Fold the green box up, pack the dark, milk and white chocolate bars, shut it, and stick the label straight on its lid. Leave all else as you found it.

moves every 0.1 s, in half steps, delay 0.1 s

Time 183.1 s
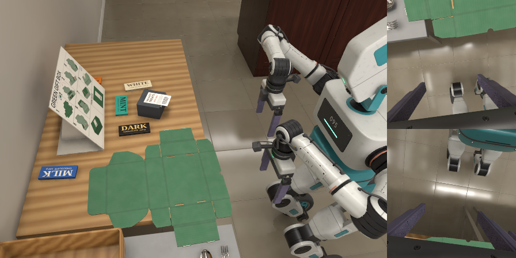C545 R581716476500600500517500402128e587660550 L577726408500600500483500598128e620670348

hold
R500494500 L500494500
R500480500e500482500 L500480500e500482500
R500464500e500464500 L500464500e500464500
R500454500e500456500 L500454500e500456500
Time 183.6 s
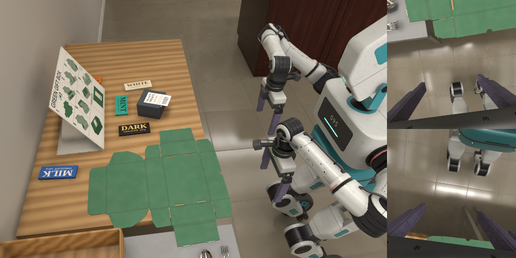C545 R580712476500600500517500402128e587659550 L577723408500600500483500598128e620668348

R500450500e502456499 L500450500e501456502
R500456500e502460499 L500456500e501460502
R500466500e500464500 L500466500e500464500
R500474500e498466501 L500474500e499466498
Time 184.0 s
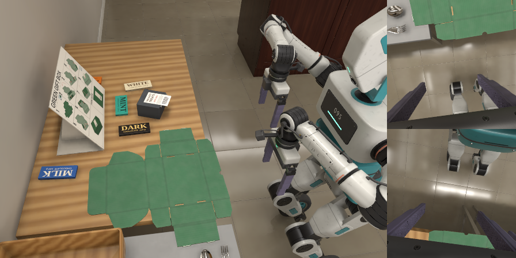C545 R581702476500600500517500402128e588649550 L577713408500600500483500598128e620659348

R500486500e496478502 L500486500e499478498
R500498500
hold
hold
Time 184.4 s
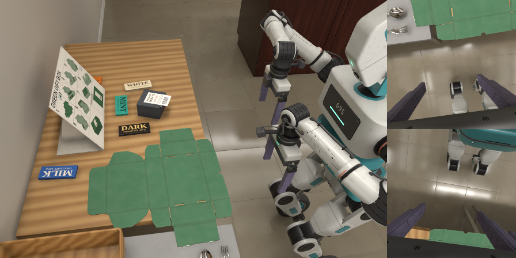C545 R580700476500600500517500402128e587645550 L577710408500600500483500598128e619654348

hold
hold
B507500500
B519500500
B533500500
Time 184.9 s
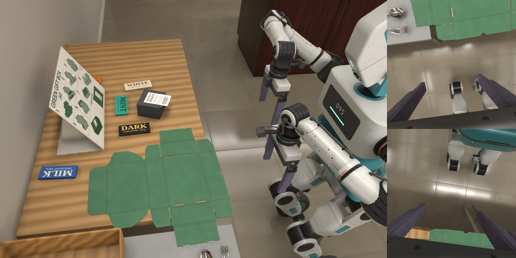C545 R580700476500600500517500402128e586645550 L576710408500600500483500598128e619654348

B545500500
B554500500
B558500500
B558500500
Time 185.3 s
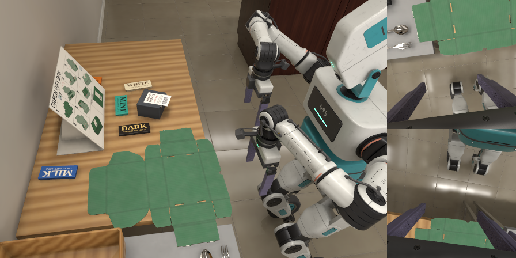C545 R562700472500600500517500402128e568645546 L558710405500600500483500598128e601654345

B555500500
B548500500
B537500500
B524500500
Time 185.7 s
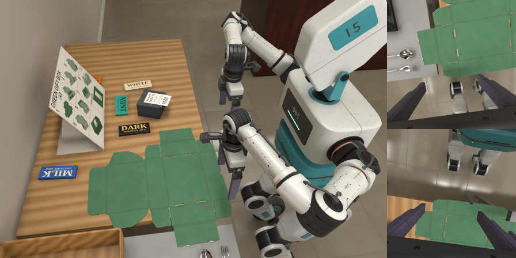C545 R537700468500600500517500402128e544645542 L533710401500600500483500598128e577654340

B510500500
hold
hold
B501500500
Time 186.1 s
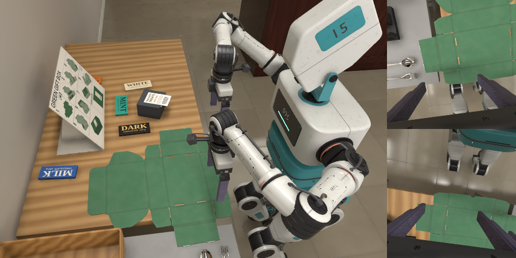C545 R531700467500600500517500402128e538645541 L527710400500600500483500598128e570654339

L491500500501502502500
L478500500502504508500
L465498502501506515500
L451496504500508522500
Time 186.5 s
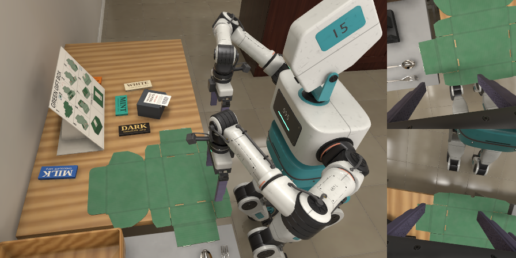C545 R531700467500600500517500402128e538645541 L525710400498600501484499599128e570654339

L433494504501512529500
L421486503501516533500e503500496
L410476502498518541500e504500496
L396464502495522549500e504500496
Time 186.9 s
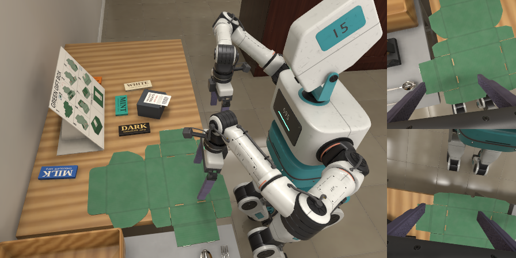C545 R531700467500600500517500402128e538645541 L511708400478597502493496600128e570655339

L390452503493528553500e503502496
L386434505488532557500e503502496
L388418508482534563500
L392400511476536568500
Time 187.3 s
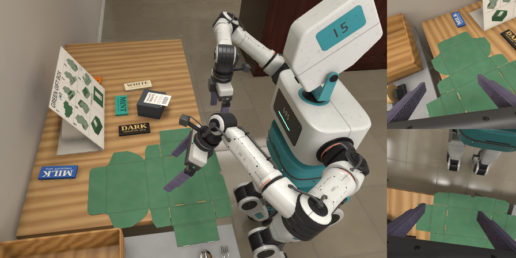C545 R531700467500600500517500402128e538645541 L487698401443582505514504599128e570655338

L403384517469538569500
L419372522462540572500
L437362531455540576500
L458360541448540575500
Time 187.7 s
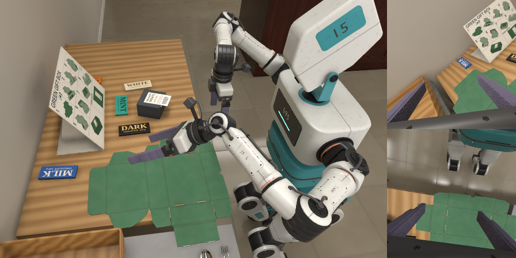C545 R531700467500600500517500402128e538645541 L466674405412546512532538587128e570656338

L478364546443538575500
L494382541442536573500
L503420525444534563500e519510480
L511460508447532551500e525512474
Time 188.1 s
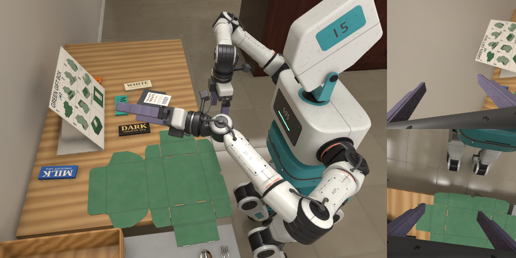C545 R531700467500600500517500402128e538645541 L460645414405502530518583553128e571657337

L517490503450530543500e527512473
L523516502449528536500
L528538502448528530500
L530556497447526524500
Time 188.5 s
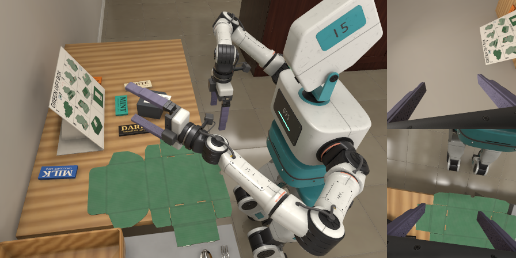C545 R531700467500600500517500402128e538644541 L463642415416488553495599514128e577659331

L531570491449524519500
L534578488451524513500e523508484
L534584483453524510500
L532586475458522505500
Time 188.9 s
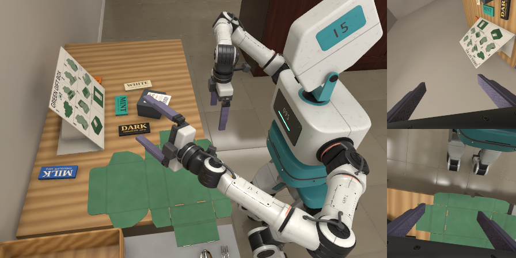C545 R531700467500600500517500402128e538645541 L470656413429501570478595477128e582661327

L531580473463518503500
L530572474467516501500
L525564474470514499500
L521552479477510498500
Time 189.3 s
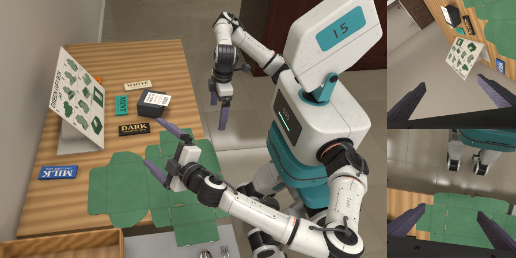C545 R531700467500600500517500402128e538645541 L477674408439520577470584455128e586662324

L516538483484508499500
L510526488490506498500
L504512494
hold
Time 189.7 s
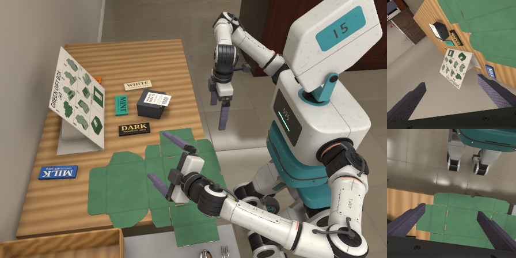C545 R531700467500600500517500402128e538645541 L481683404445531577468578446128e588662324

hold
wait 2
L504502503498502501500
L515510517494510501500e496506500
L538526541483522502500e488506504
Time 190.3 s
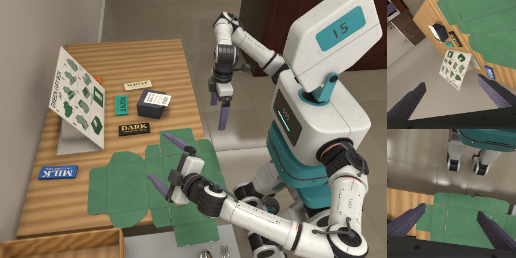C545 R531700467500600500517500402128e538645541 L481684404445532577468577445128e588662324

L564550562470536502500e480502510
L586568571459548503500e473506513
L603584565451558504500e468510516
L613596544443566506500e463508520
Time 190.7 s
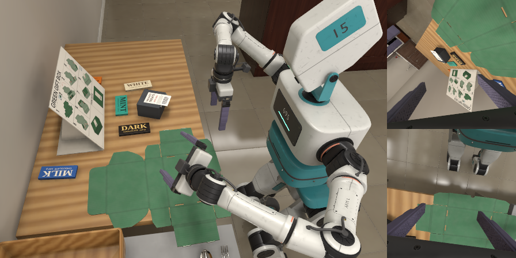C545 R531700467500600500517500402128e538645541 L492691414461544581455567441128e584664325

L611598517437568509500e459510525
L595592489434564510500e461514524
L573580464433558513500e460516527
L548562447436550514500e461516528
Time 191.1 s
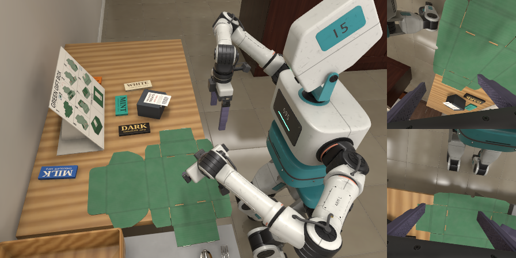C545 R531700467500600500517500402128e538645541 L518714420496581559420533450128e576666330

L525542443442540513500e466516526
L509524446451530513500e471514523
L501512457461522512500e479510517
L497504470473514509500e483506515
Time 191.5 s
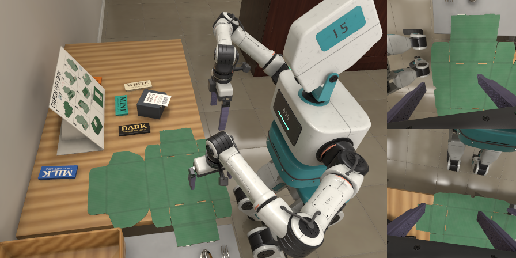C545 R531700467500600500517500402128e538645541 L525724408498598520405505470128e569670335

L496500484487506504500e489506510
hold
hold
R489516496498518496460 L490516485497502499460
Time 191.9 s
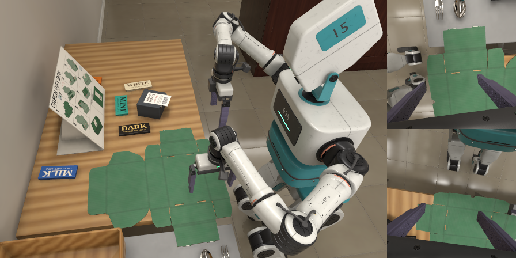C545 R531700467500600500517500402128e538645541 L524725404495600507403497476128e567671337

R476536492497540495460 L477534471494504501460
R461554488496558493460 L464554455492504502460
R452564484494572492500 L458562447489504501500
R447568484491578491500e490526503 L463554452492504502500
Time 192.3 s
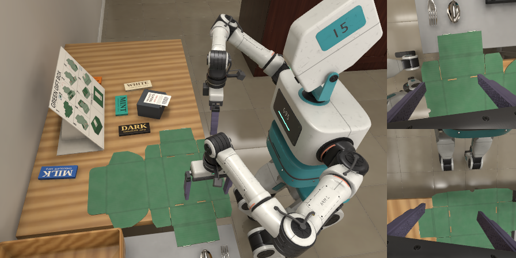C545 R526707465504600498490498400127e536648541 L519732398495600504402496479127e567674336

R446568485492578493460e492522502 L473540464494504501469
R446568485494578492460e488528499 L486522480
R446570485494580492460e488530499
R444570485492580493460e490526498
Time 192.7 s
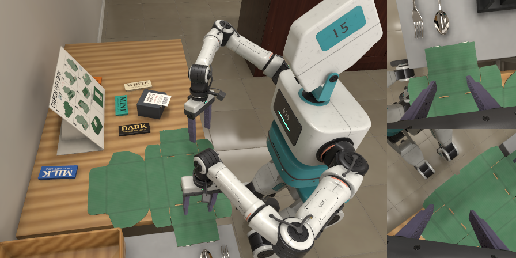C545 R514722462507599489435497424088e533654540 L513741390495600499402495481075e567678336

R445566487492576493460
R453554490495564494460
R466540494496548496460
R482520495497524499460
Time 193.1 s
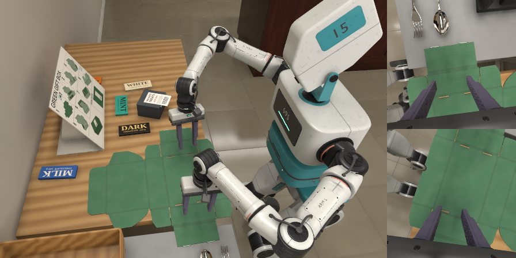C545 R502736459505598481405499470048e531660539 L513741390495600499402494481075e567678336

R493506499498508501500
R500500500500500500468
hold
hold
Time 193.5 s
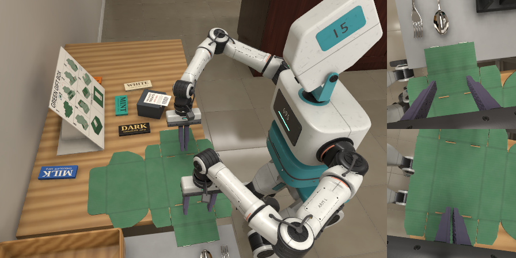C545 R500739459504598480402500481006e530661539 L513741390495600499402494481075e567678336

hold
hold
hold
hold
